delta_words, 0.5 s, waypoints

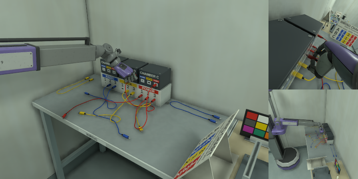R -32 541 1147, 17 96 25, 82 0 -57, 0, tips 19 36 104, 19 60 104, 7 33 73, -8 29 66, -18 31 59. Base. Camera 1423, -1 46 89, 100 2 0

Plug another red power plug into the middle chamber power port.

R right 1 up 1 away 2t499501500i500496498m500500500r499500498l501500501 B500500500
